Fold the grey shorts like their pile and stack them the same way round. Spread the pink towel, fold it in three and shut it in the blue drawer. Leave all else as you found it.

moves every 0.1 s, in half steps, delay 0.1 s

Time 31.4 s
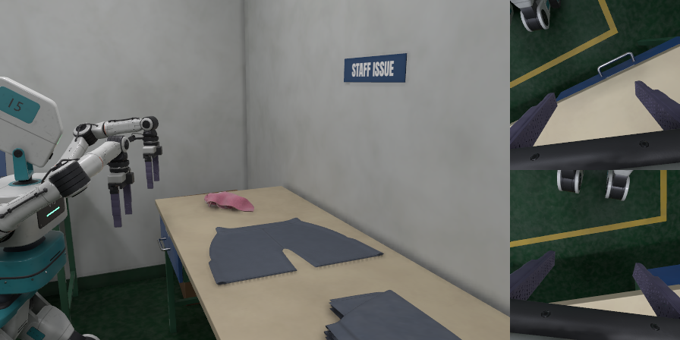C512 R383621603500600500497500600128e373566530 L387613702500600500496500600128e314558712

hold
R506492490499502496500
R513478478498508492500
R521466466497512488500
R525462459497512486500
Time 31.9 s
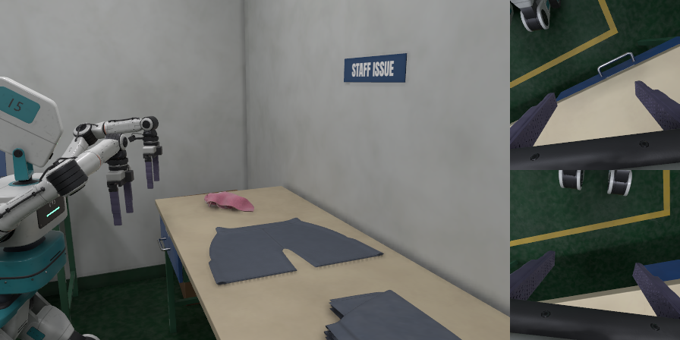C512 R386616599505600499502501600128e371563527 L387613702500600500497500600128e314558712

R529458456494514485500
R532452451494516483500
R533450447494516483500e469462472
R534448445493516481500e459454473
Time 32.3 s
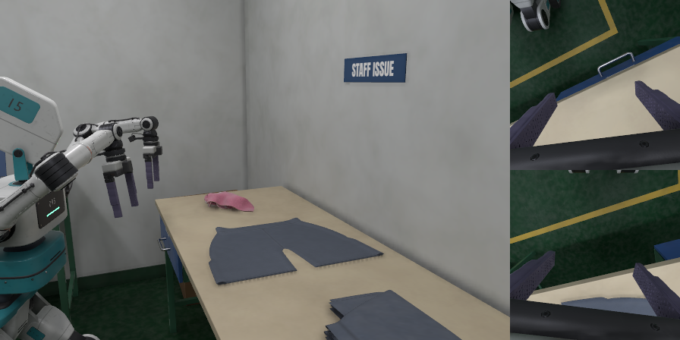C512 R392607590516599494512504599128e368559522 L387613702500600500497500600128e314558712

R536444444495518481500e457456475
R536442442495518481500e453456476
R537442440493518479500e458464479
R535442440493518479500e458466485
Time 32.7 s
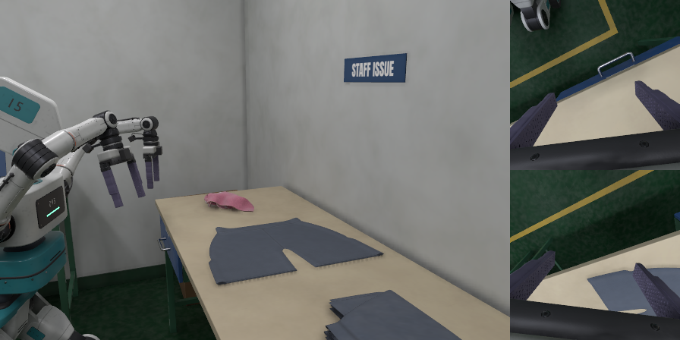C512 R401593575531594486528505596128e357547515 L387613702500600500497500600128e314558712

R538444442493518481500e456468488
R536444442493518481500
R534444443493518481500
R533448447495516481500
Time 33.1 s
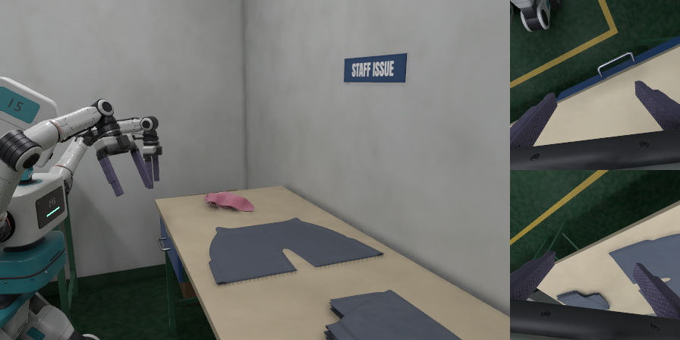C512 R409581562542588477542504591128e349542513 L387613702500600500497500600128e314558712

R529452450495514481500
R526454453494514483500
R523458460494514485500
R523464466495512489500
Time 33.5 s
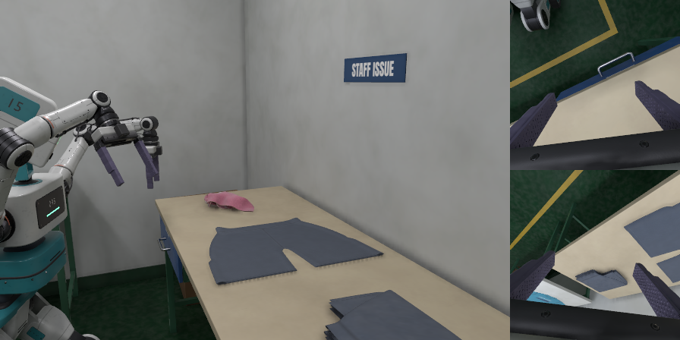C512 R415570552550581469552501585128e346540511 L387613702500600500497500600128e314558712

R515476476498508492500
R506490488
R500498498500500498500
hold
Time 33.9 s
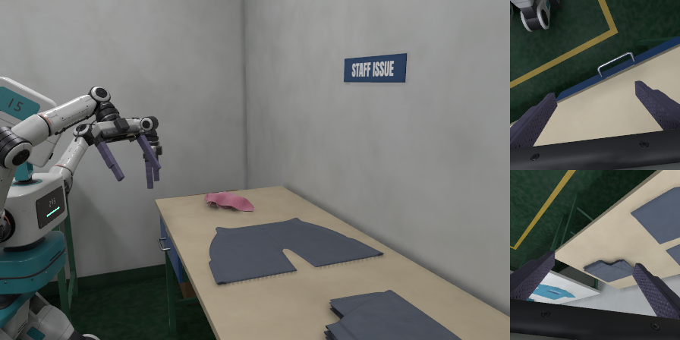C512 R417567548551579467555500584128e346540511 L387613702500600500497500600128e314558712

hold
hold
B501500499
B509500495
B522500487
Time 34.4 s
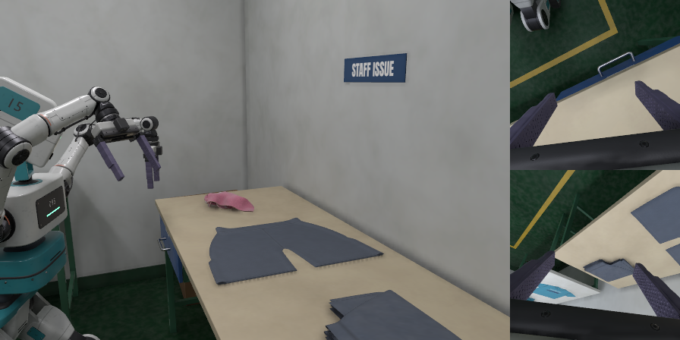C512 R417567548552579466555500583128e346540510 L389613701500600500497500600128e316558712

B536499478
L506502499 B547499472
R503502497 B554499467
R501502498 B557498465
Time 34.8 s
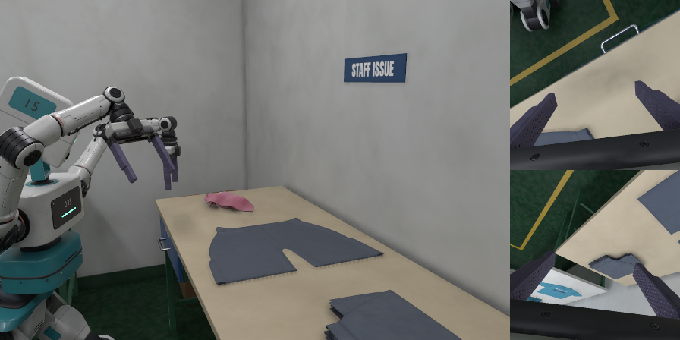C512 R431567539549579463561500579128e355540508 L413613694500600500504500600128e336558710

B557498465
L500500498 B553498468
B545499472
B534499479
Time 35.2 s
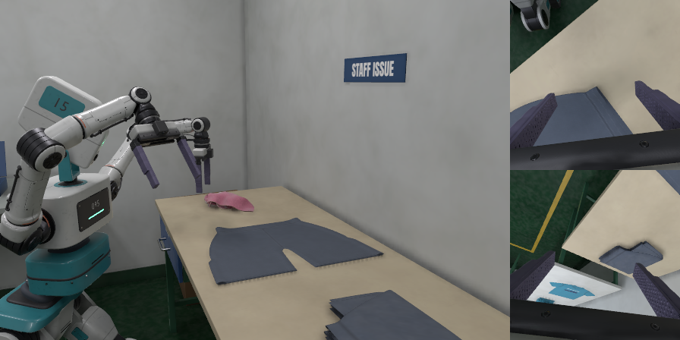C512 R450568524545579458569500573128e371540500 L449613680500600500514500599128e374558704

B521499487
R497498503 L497498503 B508500496
B506500508
B513500523
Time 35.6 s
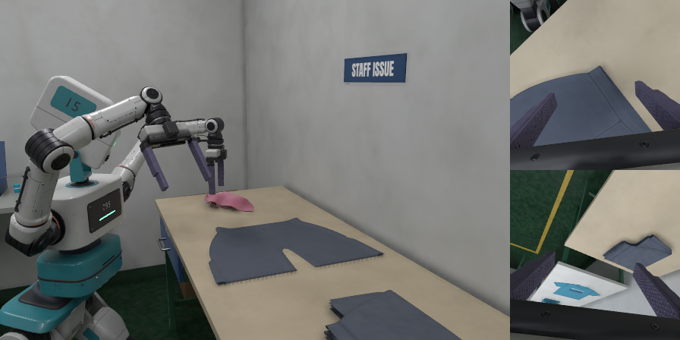C512 R456567519543579457571500570128e378540497 L459613675500600500518500598128e390558700

R504502501 L502502501 B525501537
R506502501 L502504501 B535502549
R505500503 L500502502 B542502559
B546503566
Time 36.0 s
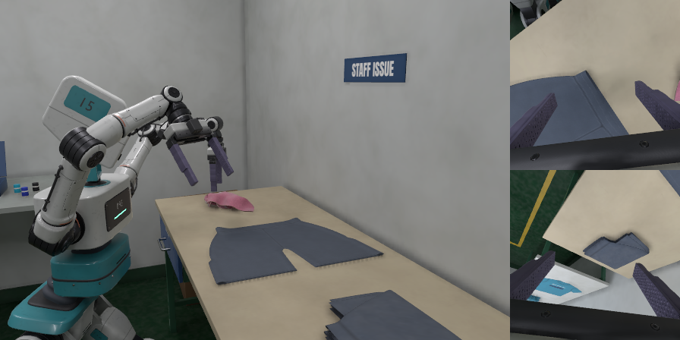C512 R475567533549579462562500579128e397540500 L458613688500600500505500600128e387558704

B548503569
R500500502 L499500502 B549503570
L498500500 B547503567
B542503561
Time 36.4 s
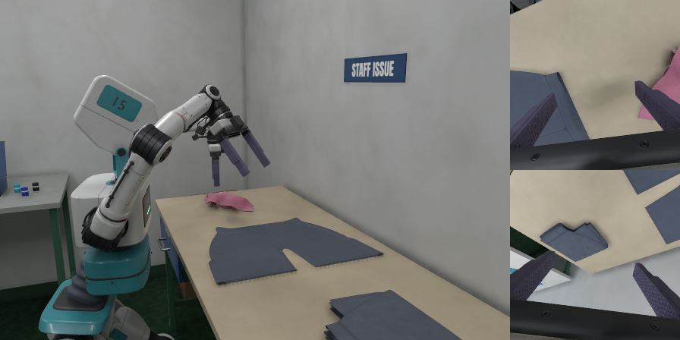C512 R505567562555579474543500590128e435540513 L455613710500600500483500599128e382558710

L500500500 B535502552
B528501541
B519500527
R499500496 L501498498 B509500513
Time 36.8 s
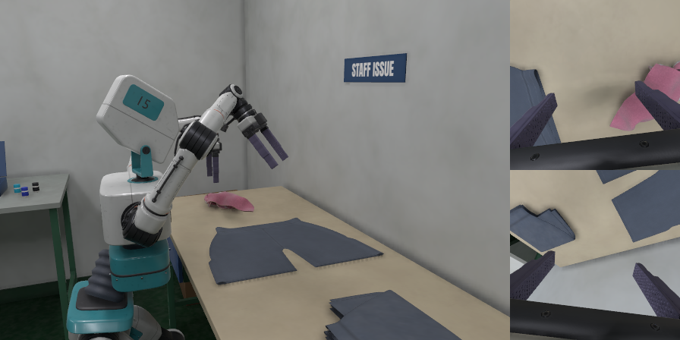C512 R523567587559579482529500596128e465540530 L450613725500600500468500595128e377558713

L501498498
R497498497
hold
hold
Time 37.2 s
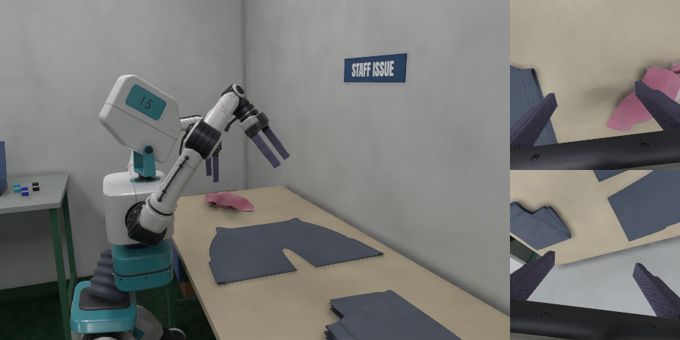C512 R523567587559579483528500596128e466540530 L450613725500600500468500595128e377558713

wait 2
R500502502
R502508510503498503500
R505516521508494506500
R506526534512492509500e510508498
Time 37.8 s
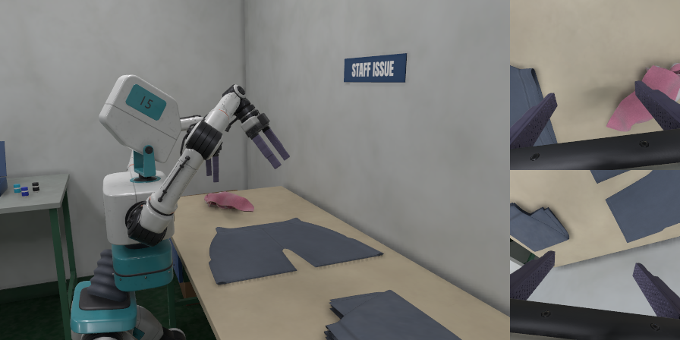C512 R523568588558580485527499596128e466540530 L450613725500600500468500595128e377558713

R507534546519490512500e514510497
R506540560524486515500e520516497
R504544571529484518500e524520498
R503546582536484520500e528524498
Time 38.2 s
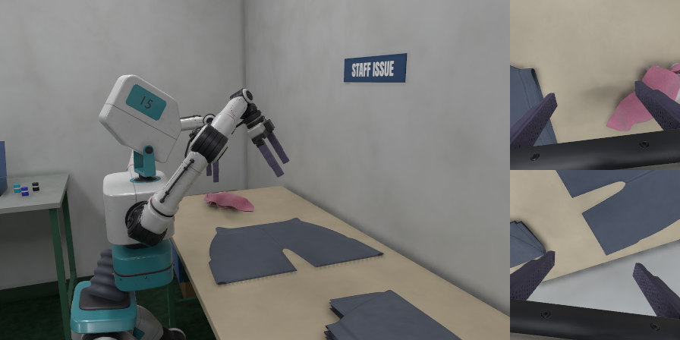C512 R525578602548587506518483597128e471544530 L450613725500600500468500595128e377558713

R499544593540486523500e532528497
R497538599548488528500e534532496
R498528605554490530500e536536494
R500516607559494531500e537542493
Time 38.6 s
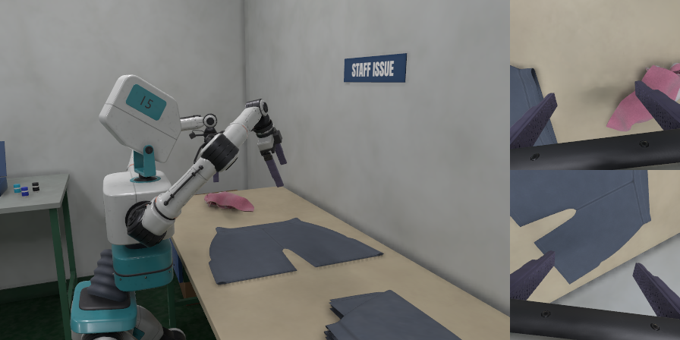C512 R524586624528587542516453587128e478551530 L450613725500600500468500595128e377558713

R504502604561500533500e537544493
R517486597565506534500e535548492
R533470589570512535500e535552492
R554458574570518537500e535556492
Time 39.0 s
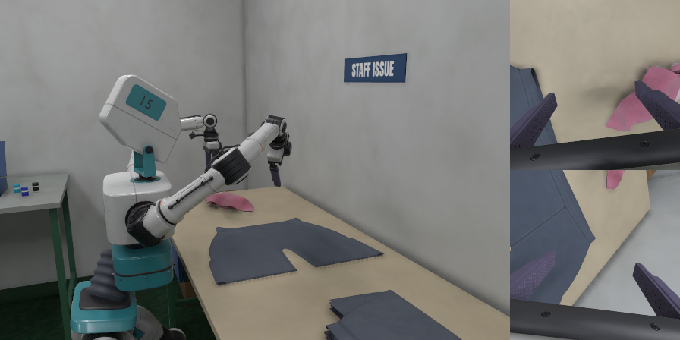C512 R528584646511561578535424555128e486561529 L450613725500600500468500595128e377558713

R576452552571526539500e533556490
R601456528569534539500e530558489
R628466501567542540500e526560488
R648482474562550539500e524560488
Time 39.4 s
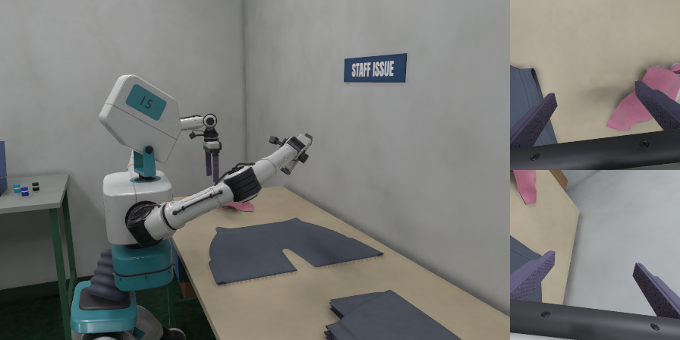C512 R550574653521519596566425500128e493574527 L450613725500600500468500595128e377558713

R657502451557554540500e521560491
R653514433550556538500
R640530424543556535500
R620540425535554535500e512540506
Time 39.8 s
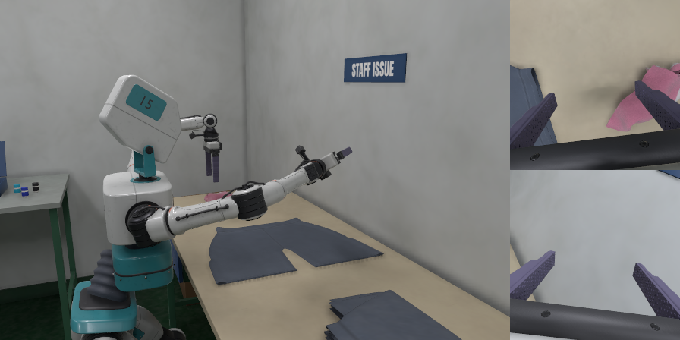C512 R580576641553496584573452452128e496583526 L450613725500600500468500595128e377558713

R599554432527550535500e509532512
R575568441516546535500e506524515
R552580449508540535500e506520515
R535588455504534536500e506516515
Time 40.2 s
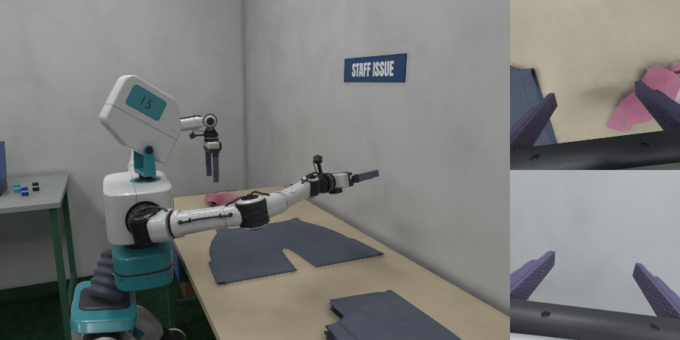C512 R601592625583504556556484419128e498592529 L450613725500600500468500595128e377558713

R523594458500530537500e503516512
R510594463496526536500e503516512
R498590472496520534500e502516510
R491582478495516530500
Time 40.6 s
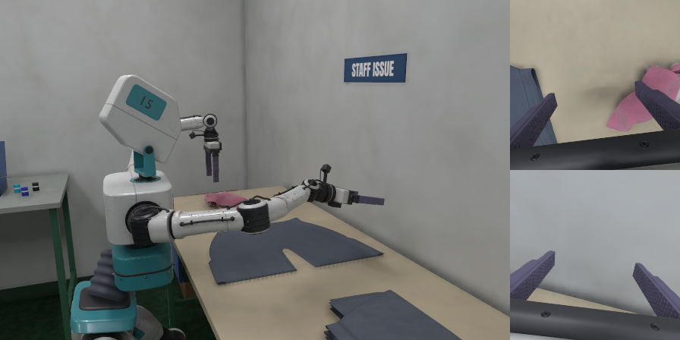C512 R603613617588529539541497409128e499596531 L450613725500600500468500595128e377558713

R488570482494512526500
R487556487495508522500
R488542491496506517500
R490528494496504511500
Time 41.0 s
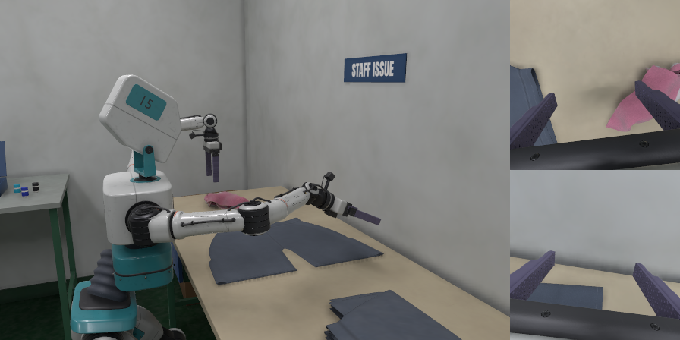C512 R601625614584543532535499406128e499597532 L450613725500600500468500595128e377558713

R495514497499502506500
R498504500500500502500
R500500500
hold
hold
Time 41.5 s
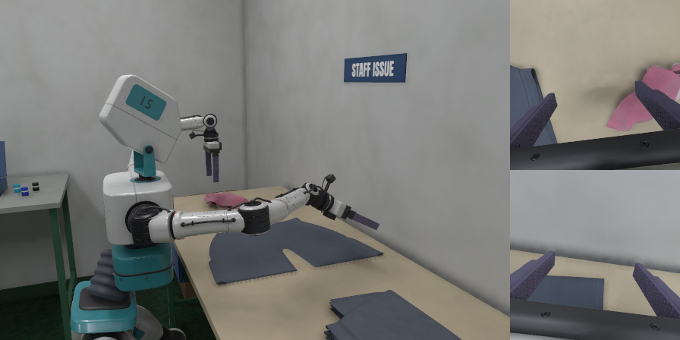C512 R600628613583547530534500406128e499597533 L450613725500600500468500595128e377558713

hold
L499500504500500498500
L498500509499502496500
L495500515499504494500e486506503
L495500522498506492500e480508503
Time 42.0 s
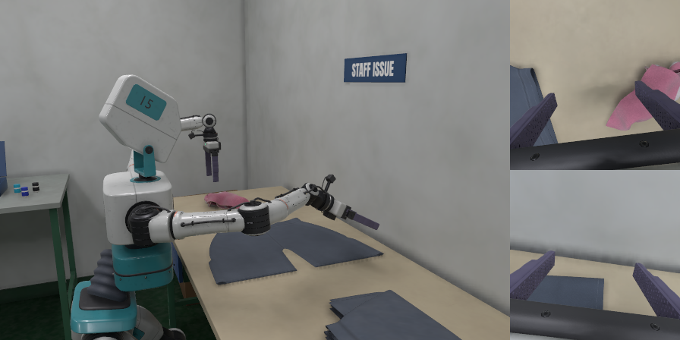C512 R600628614583547530534500406128e499597533 L450613727503600499469502595128e375559714

L492502529498508490500e475514506
L492504535499508486500e469522509
L491506539498510484500e465526510
L489510542498514482500e465530510
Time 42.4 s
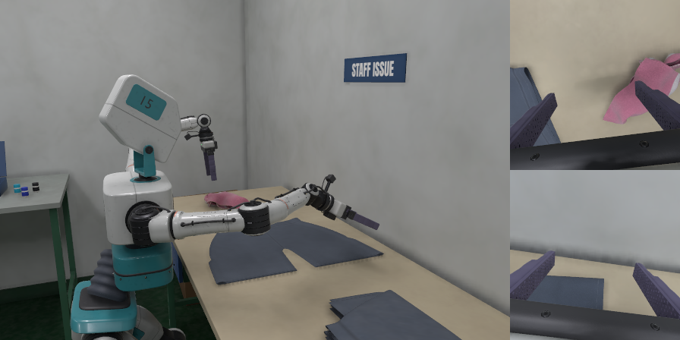C512 R600628613583547530534500406128e499597533 L448614734513599497476506597128e369564716

L490514545499516480500e463536511
L492520545501518479500e464544513
L496524544501522477500e466550514
L502530543502524475500e471554515
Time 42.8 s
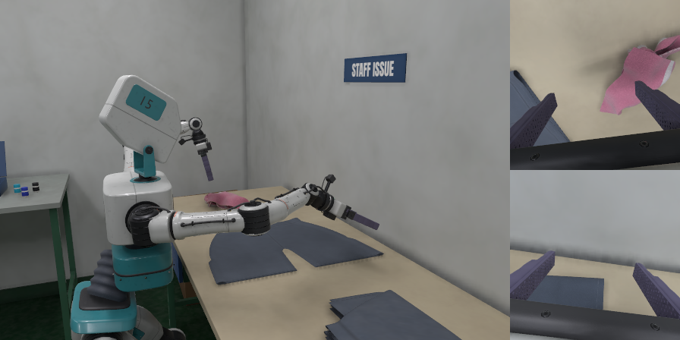C512 R600628613583547530534500406128e499597533 L446618743527596494490509599128e363570718

L510536541504526474500e477560516
L518542535506530474500e485564516
L529546528510534473500
L541546519512536473500
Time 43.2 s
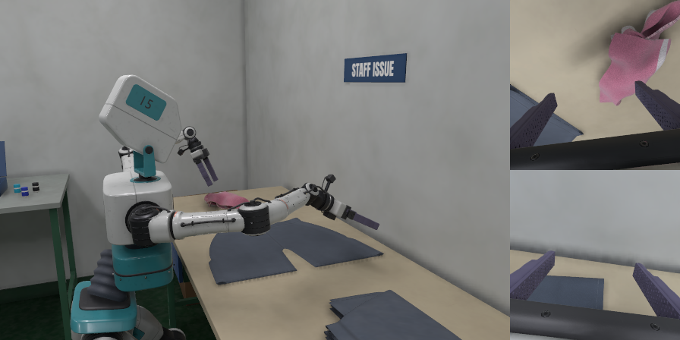C512 R600628614583547530534500406128e499597533 L450627752546588488517504598128e357588722

L556546510516538472500e514568517
L570544502520542471500e526568516
L584538491524546470500e541562515
Re498500500 L596534480526546471500e548556513
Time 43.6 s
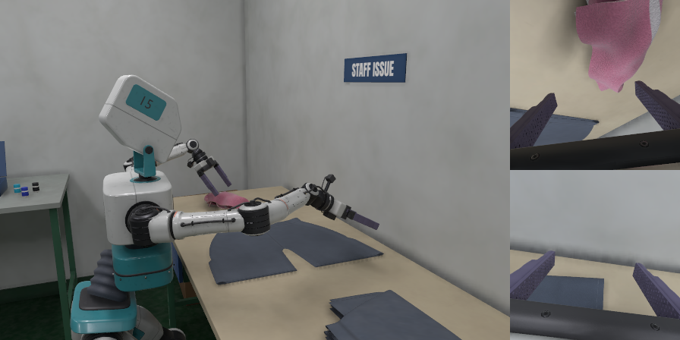C512 R600628613583547530534500406128e499597533 L466637752560578482547484587128e363603726

L606522469530548470500e556544511
L615508457536550469500e566534509
L619498447540550470500e571524506
L619490439545550473500e579516502
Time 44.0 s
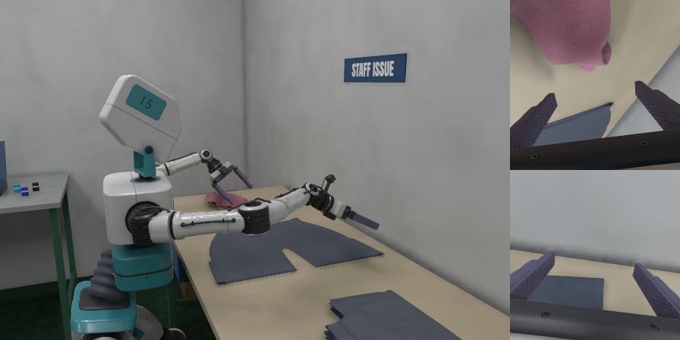C512 R600628614583547530534500406128e499597533 L488640744568570476566455560128e374611728

L613488430546550477500e584506499
L604496426546550485500e587492494
L592504427546548493500e590478489
L580506430549546499500e589472483
